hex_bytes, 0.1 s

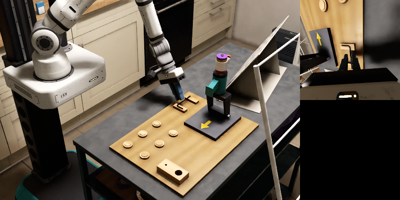R 107 920 1307, 36 87 -34, -63 50 59, 12. Base. Camera 969, -1 58 81, 100 2 0

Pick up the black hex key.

7FD805844800800800E3C800800800
